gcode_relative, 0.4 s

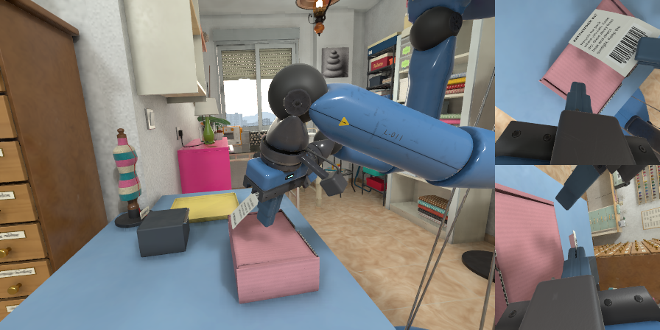R 605 -46 166, 81 44 -38, 42 2 91, 0. L 633 55 147, 15 -38 -91, -86 -51 7, 0. Base. Camera 697 441 325, -9 -98 -20, -99 10 -6

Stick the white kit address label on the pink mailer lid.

T1 G91 G1 X-14.5 Y10.1 Z-7.0 A0.0 B0.0 C0.0 S0.0
